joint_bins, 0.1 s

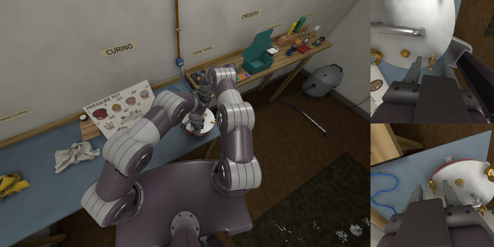R joints 6 59 20 59 0 41 72, 564 -245 126, 0 0 -100, -98 -21 0, 53. L joints -47 50 29 66 -1 35 -30, 386 -152 128, 1 0 -100, -98 -22 -1, 53. Torso joints 831. Base. Camera 9 -15 890, 49 -10 -87, -20 -98 0

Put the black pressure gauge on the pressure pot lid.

128 126 128 130 128 128 128 144 128 126 128 129 128 129 128 143 128 128 128 128
